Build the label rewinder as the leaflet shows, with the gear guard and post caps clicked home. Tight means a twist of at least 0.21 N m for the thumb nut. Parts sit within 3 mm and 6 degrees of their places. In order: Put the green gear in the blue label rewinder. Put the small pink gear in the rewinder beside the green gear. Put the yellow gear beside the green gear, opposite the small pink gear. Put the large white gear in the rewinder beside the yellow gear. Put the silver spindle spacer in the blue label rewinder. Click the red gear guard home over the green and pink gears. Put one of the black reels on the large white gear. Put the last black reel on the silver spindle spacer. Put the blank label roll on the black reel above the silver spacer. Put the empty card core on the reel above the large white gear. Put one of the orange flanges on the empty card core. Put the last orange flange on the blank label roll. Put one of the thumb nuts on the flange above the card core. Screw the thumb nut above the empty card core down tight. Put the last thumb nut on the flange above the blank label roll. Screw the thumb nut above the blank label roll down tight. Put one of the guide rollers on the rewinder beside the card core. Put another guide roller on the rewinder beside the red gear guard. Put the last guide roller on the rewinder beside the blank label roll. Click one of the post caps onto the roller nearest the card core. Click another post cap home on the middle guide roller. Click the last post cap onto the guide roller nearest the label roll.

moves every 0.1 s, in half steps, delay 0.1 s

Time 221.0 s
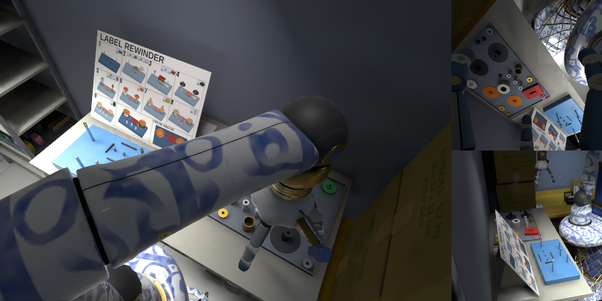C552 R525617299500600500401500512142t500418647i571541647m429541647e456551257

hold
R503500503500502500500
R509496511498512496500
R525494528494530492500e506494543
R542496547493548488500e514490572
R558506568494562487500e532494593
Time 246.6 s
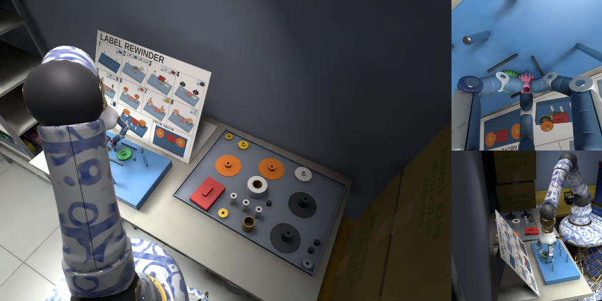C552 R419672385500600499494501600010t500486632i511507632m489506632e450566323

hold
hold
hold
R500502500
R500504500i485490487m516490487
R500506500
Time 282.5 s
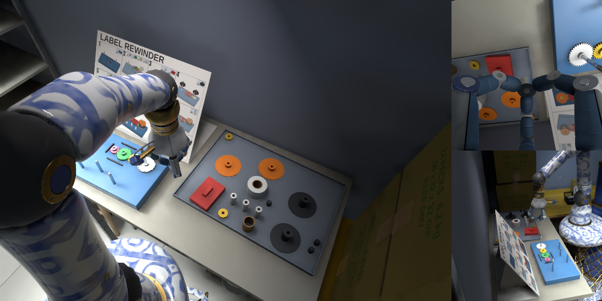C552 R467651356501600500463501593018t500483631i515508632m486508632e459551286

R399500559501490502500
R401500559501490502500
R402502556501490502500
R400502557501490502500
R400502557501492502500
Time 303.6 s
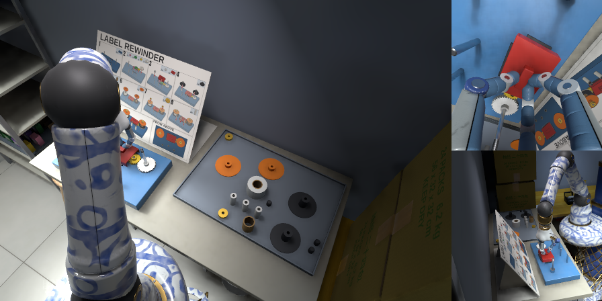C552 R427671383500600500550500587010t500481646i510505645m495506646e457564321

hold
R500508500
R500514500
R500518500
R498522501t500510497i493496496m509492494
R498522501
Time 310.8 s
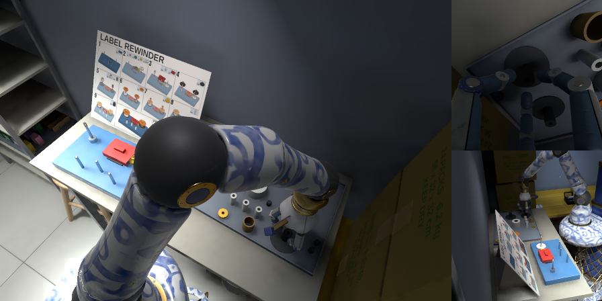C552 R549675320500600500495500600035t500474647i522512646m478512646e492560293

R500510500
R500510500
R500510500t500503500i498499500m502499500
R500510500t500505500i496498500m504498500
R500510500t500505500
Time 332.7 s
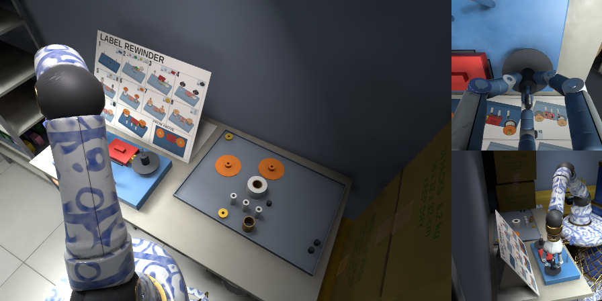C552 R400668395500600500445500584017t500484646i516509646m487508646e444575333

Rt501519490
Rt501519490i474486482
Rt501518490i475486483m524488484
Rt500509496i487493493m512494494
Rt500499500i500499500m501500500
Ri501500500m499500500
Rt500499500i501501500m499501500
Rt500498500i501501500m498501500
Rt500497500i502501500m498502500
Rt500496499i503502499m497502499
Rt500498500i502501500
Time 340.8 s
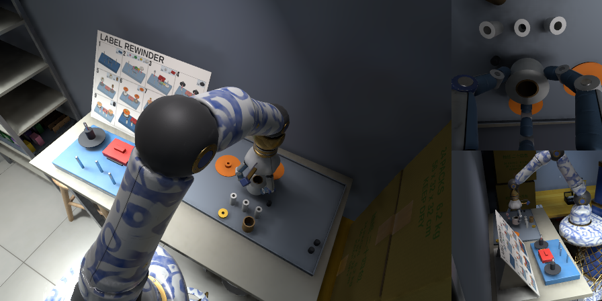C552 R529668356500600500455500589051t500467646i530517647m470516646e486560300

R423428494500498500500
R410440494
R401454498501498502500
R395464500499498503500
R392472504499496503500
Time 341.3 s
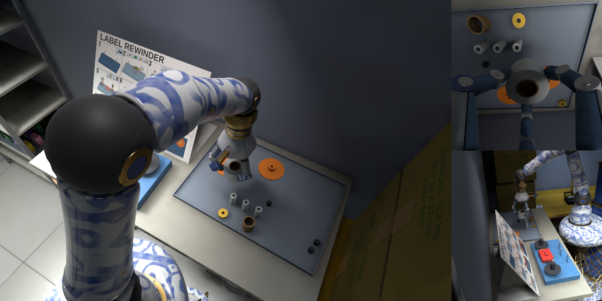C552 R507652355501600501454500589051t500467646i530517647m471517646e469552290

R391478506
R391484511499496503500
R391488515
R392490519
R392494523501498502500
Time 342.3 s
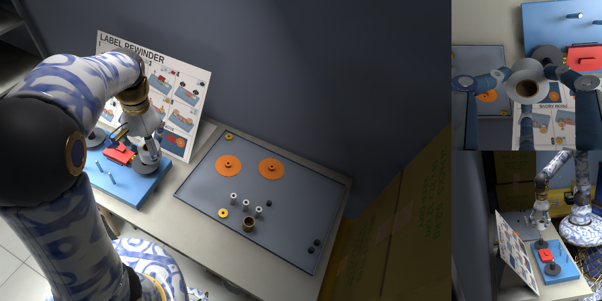C552 R451646364500600500449500586051t500467646i530517647m471517646e459552292

R399500544501496502500
R403500547
R403500553501496502500
R407500556m522490491e491534578
R408502558502498499500
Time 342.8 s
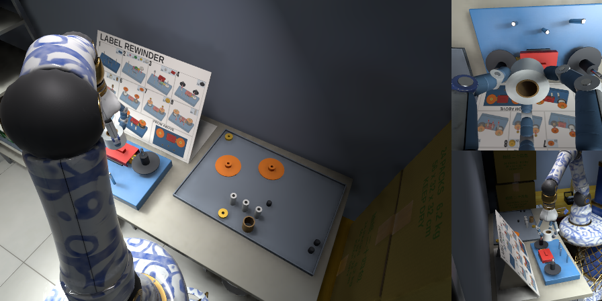C552 R425646377500600499447501585051t500467646i530517647m471517646e457558310

R413502560503498501500
R415504561
R430508555501498502500
R446514546
R465522531503498501500
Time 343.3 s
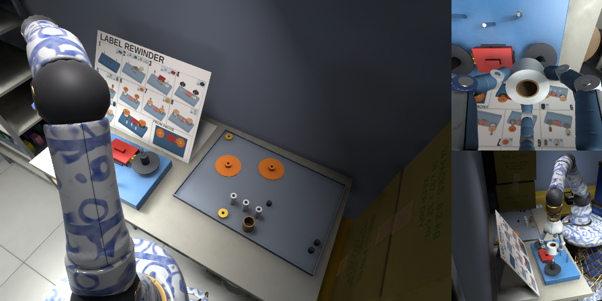C552 R403648392500600499445501584051t500468646i530517647m471517646e448570328

R485532515
R497534503
R502528499
R502518499
hold
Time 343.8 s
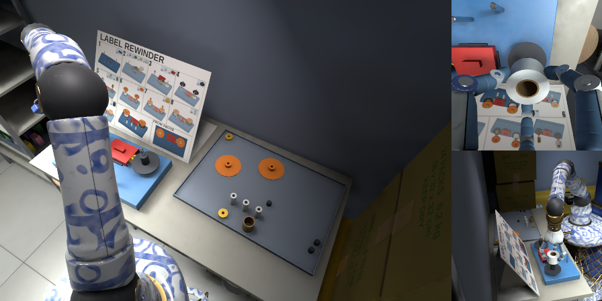C552 R400655394500600500445500583051t500468646i530517647m471517646e447573331

hold
hold
R500500500
R500502500
R502504499
R502508499
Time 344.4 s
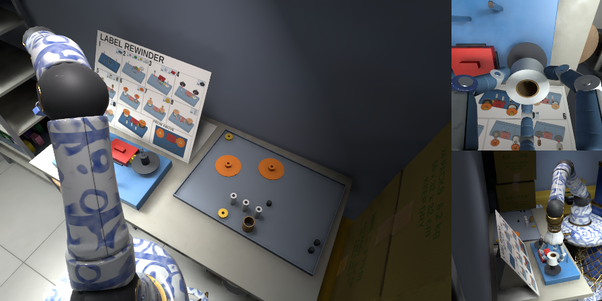C552 R400656394500600500445500583051t500468646i530517647m471517646e447573331

R500510500i477489491
R500510500
R500510500
R500510500
R500510500
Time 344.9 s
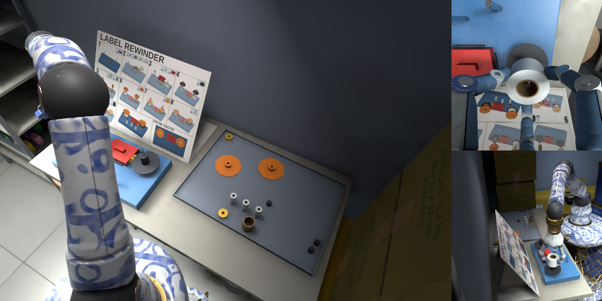C552 R400659394500600500445500583051t500468646i530518647m471517646e447574332

hold
hold
R500500500
R500504500
R500508500
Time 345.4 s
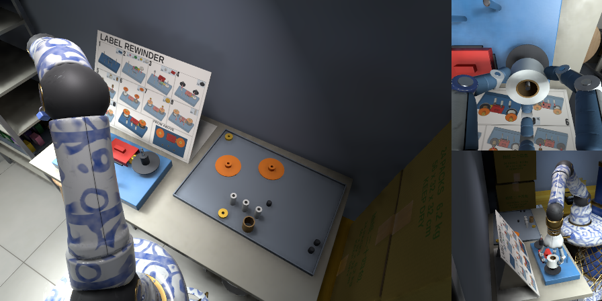C552 R400660394500600500445500583051t500468646i530518647m471517646e447574332

R500516500
R500520500
R499522498
R499522498
R500518500
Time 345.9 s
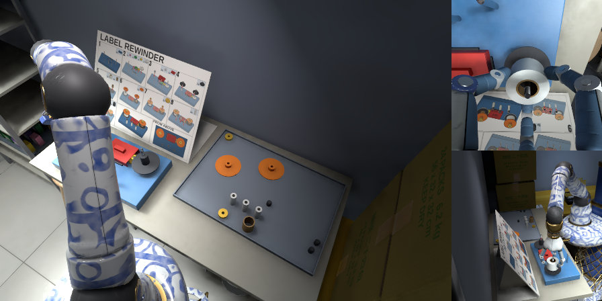C552 R400665394500600500445500583051t500468646i530518647m471517646e446575333

R502512499
R502506499
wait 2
R500500500
hold
R500500500
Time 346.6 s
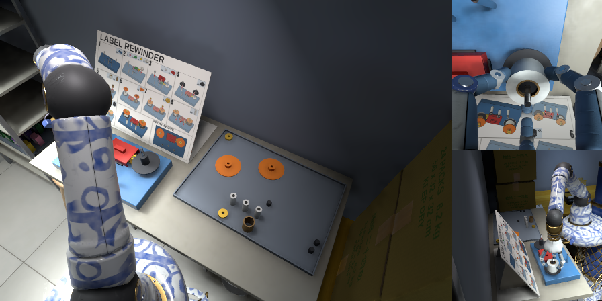C552 R400667394500600500445500583052t500468646i530518647m471518646e446576334

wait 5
Rt500511497i484491495m516493495
Rt500503499i495497499m505498499
Rt500499500i501500500m499500500
Rt500499500i501501500m499501500
Rt500498500i501501500m499501500
Rt500498500i501501500m499501500
Rt500494500i504502500m496502500
hold
Ri502501500
Rm499500500
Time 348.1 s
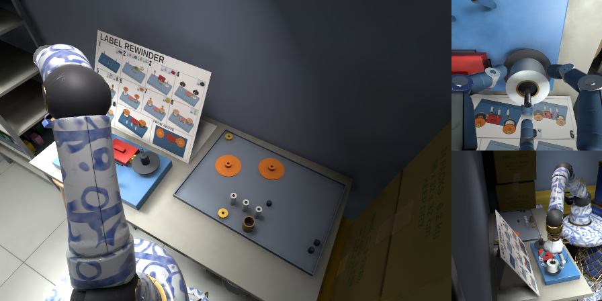C552 R400667394500600500445500583065t500460646i535521647m465520647e446576334

R500496500
R500486500
R502474499
R503454497
R512440493500502500500t500503500i497498500m503498500
R537440479500506500500t500509500i492495500m508496500
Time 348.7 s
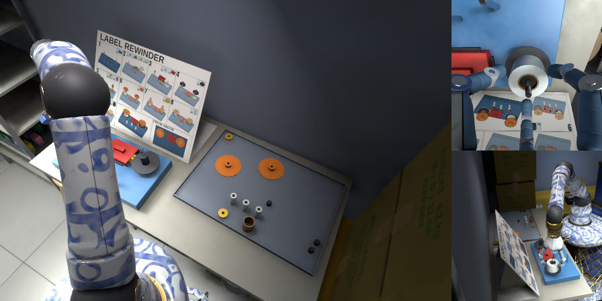C552 R400660394500600500445499583065t500460646i535521647m465520647e447572330

R564452466500512500500t500502500i497498499m503499499
R583466455499516498500t500507498i490494497m510494497
R593478448497516499500t500503500i497498500m503498500
R597490447497518499500i497498501
R599496446498520501500t500502501m501499501
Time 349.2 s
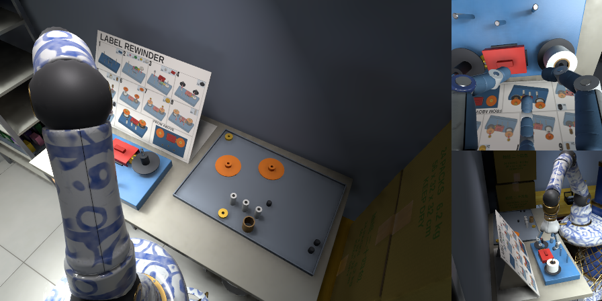C552 R419650384500600501455499589046t500468646i526515646m474515645e457560314

R599498446498520501500t500503500i495497499m505497499
R599498446497520499500t500510497i486492494m514492495
R599500446499522498500t500502500i497498499m502499500
R599500446499522498500t500498501i504502502m496502502
R599498446497522499500i508504503
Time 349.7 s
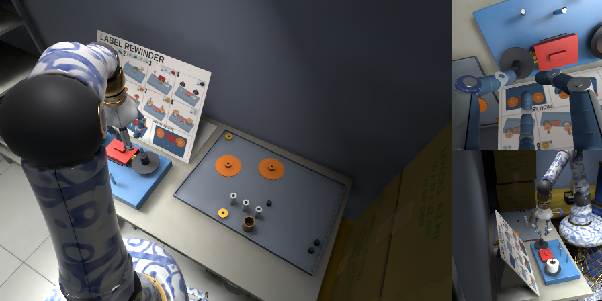C552 R445650369500600501473499596031t500474645i519511644m481511644e460553295

R597498447497522499500
R597500447497522499500
R596500445499522498500
R599500446499522498500
R599502446499522498500
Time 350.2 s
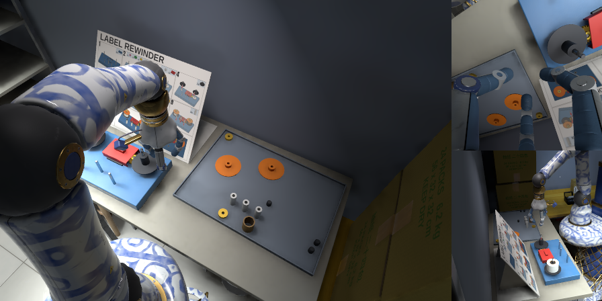C552 R471650355500600501493499600043t500470647i525514646m474515647e458550283

R597504447497522499500
R597506447497522499500
R599510446499520498500
R599514448499520498500
R597520447499518498500
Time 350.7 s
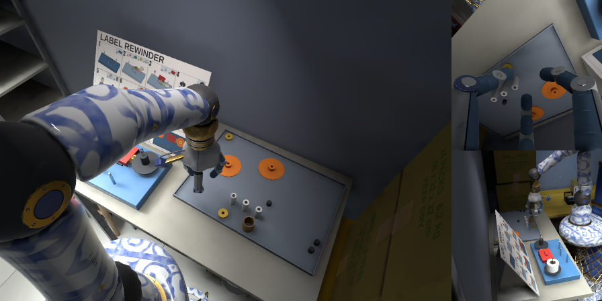C552 R497652341499600501512499599043t500470647i526514646m474515647e460550280

R596530449499518498500
R590542452499516498500
R580554458499514498500
R560560467498510496500
R539560479
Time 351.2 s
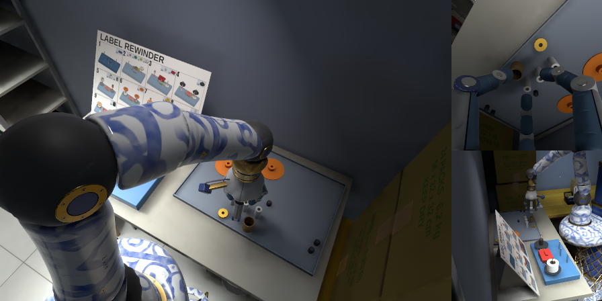C552 R519662329499600501527499596043t500470647i526514646m474515647e471552286

R518548492499502498500
R505530498
R502514499
hold
hold
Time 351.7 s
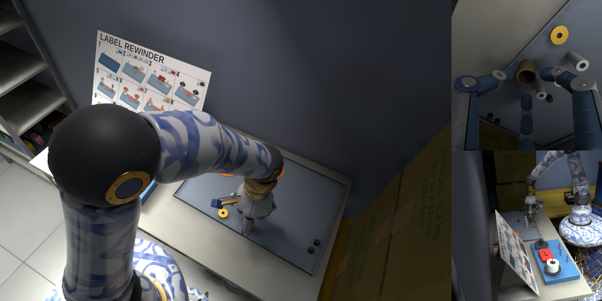C552 R523671327500600500529500596043t500470647i526514646m474515647e476554290

hold
hold
R502502499
R503506501
R503508501
R500510500
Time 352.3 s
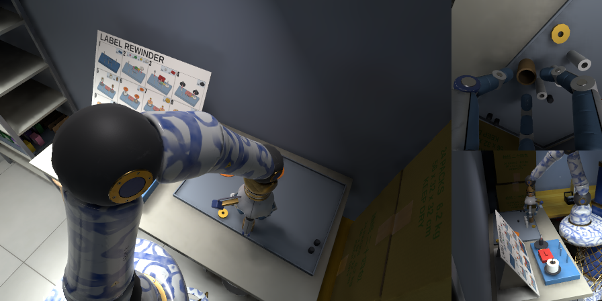C552 R523672327500600500528500596043t500470647i526514646m474515647e476554290

R500510500
R500510500
R500510500
R500510500e511502500
R500510500
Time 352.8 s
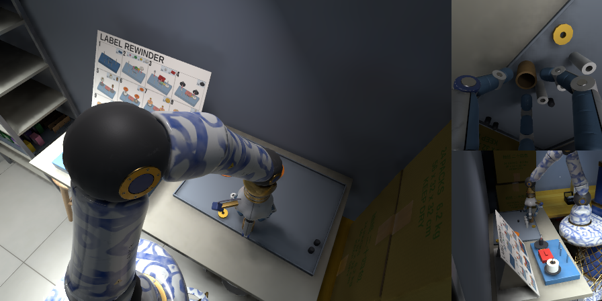C552 R523675327500600500529500596043t500470647i526514646m474515647e478555291

R500510500
R500512500
R500510500t500503500i497499500m503498500
R500510500t500505500i496498500m505497500
R498510501t500505500i496498500
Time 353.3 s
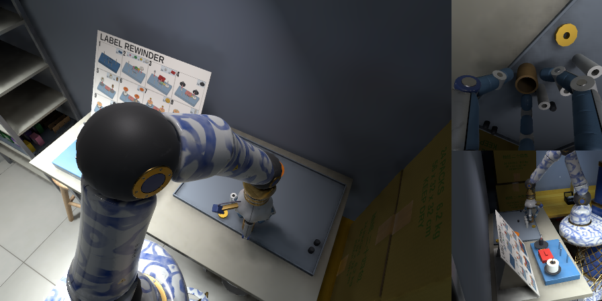C552 R523678327500600500528500596039t500473647i524514646m476513647e480555292

Rt500505500i496498500m505497500
Rt500505500i496498500m505497500
Rt500505500i496498500m505497500
Rt500501500i496497500m503499500
Rt500504498i495497498m506497497
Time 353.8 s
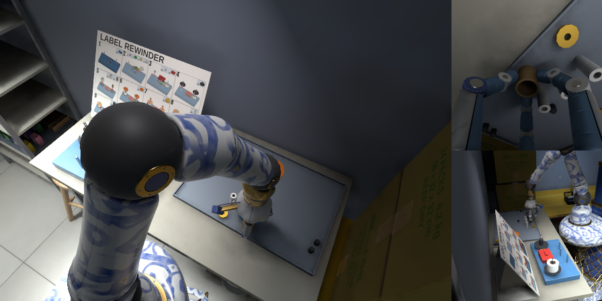C552 R523679327500600500528500596029t500478647i520512647m481511648e481556292

Rt500509496i489494495m512493494
Rt500514494i484491491m517490490
Ri484491491
hold
Rm515491492
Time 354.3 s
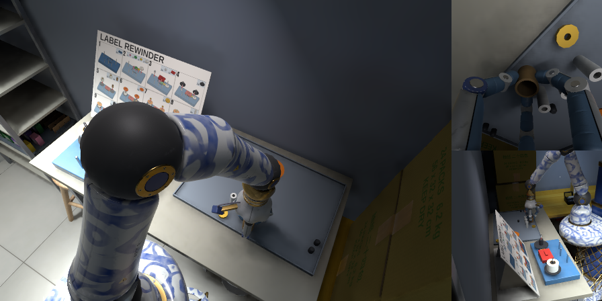C552 R523679327500600500528500596026t500479646i519510646m483510646e481556292

R500496500i485492492
R500486500
R498470501
R492446501500498500500
R484426503500496500500
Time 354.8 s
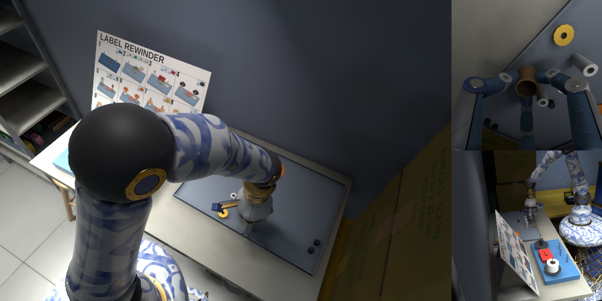C552 R522672327500600500528500596026t500479646i519510646m483510646e477554289

R466414508500492500500
R448414512498488501500
R431424517498484501500
R419438525501478502500
R409454531501474502500
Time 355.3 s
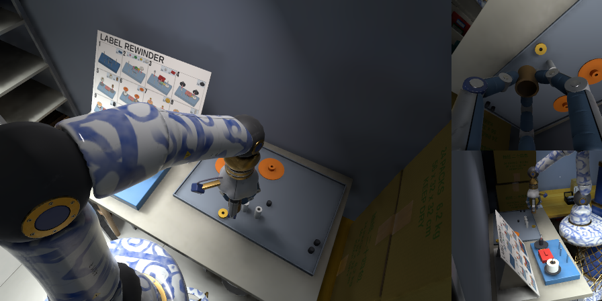C552 R508652331501600501516499599026t500479646i519510646m483510646e460550278

R404466536499472503500
R402478541499468503500
R403486547499466503500t500513494i484493492m514490492
R404494551499466503500
R406498554501466502500
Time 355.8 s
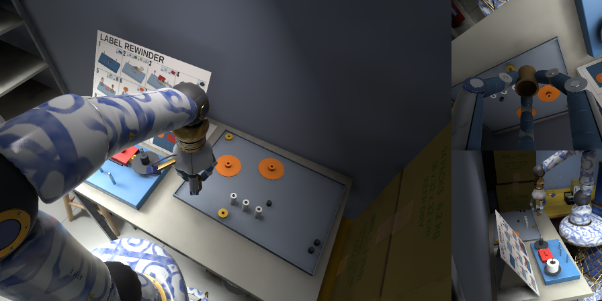C552 R483646342501600500487500599025t500479646i518511646m483510646e454550274

R408500558501466502500
R410500564501466502500
R414500568501468502500
R417502569501468502500
R422504571501470502500
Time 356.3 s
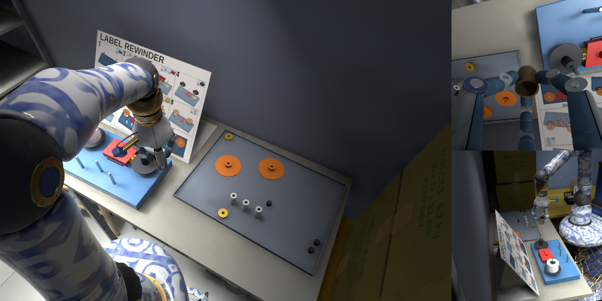C552 R460646358501600500459501591026t500479646i518511646m482509646e457550284

R429506568501474502500
R444512557501482502500
R459518542503488501500i486491492
R480530524503492501500
R491536510
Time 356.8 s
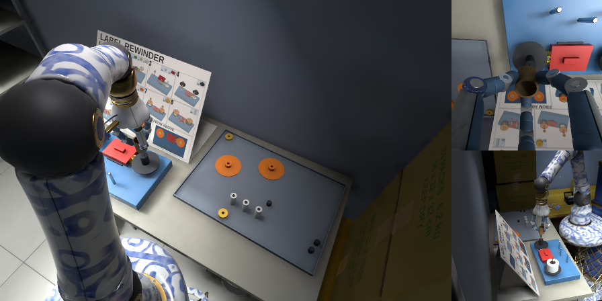C552 R447650371500600500445500584026t500479646i518511646m482509646e460553298

R499534503
R500524500
R499512498
R500504500
hold
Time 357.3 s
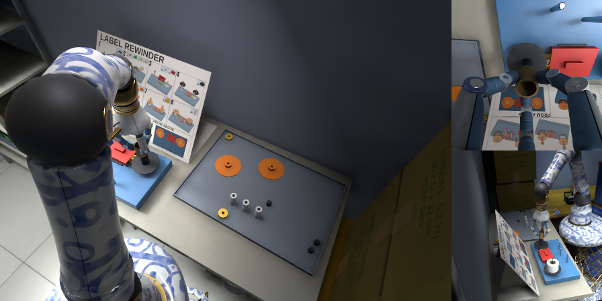C552 R447656371500600500445500583026t500479646i519511646m482509646e461554301

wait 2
R501502502
R502504504
R502506504
R501508502
R500510500
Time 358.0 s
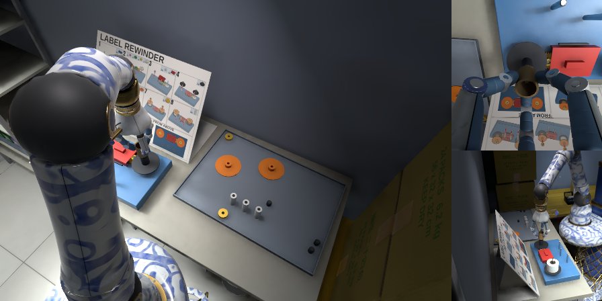C552 R447657372500600500445500583026t500479646i519511646m482509646e462555302

R500510500
R500508500
R500508500e509504505
R500510500
R502512499
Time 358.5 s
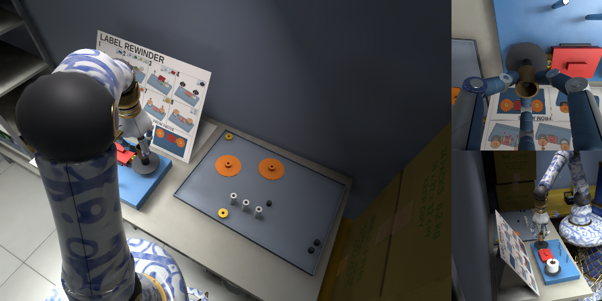C552 R447659372500600501445500583025t500480646i518511645m482510646e463555303

R500500500
R499498498
hold
hold
Ri487491494m516490492
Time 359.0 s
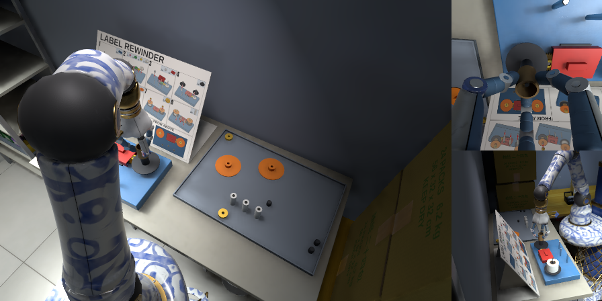C552 R447659372500600500445500583025t500480646i518511645m482510646e463555303

hold
hold
hold
R501502502
hold
R498500501
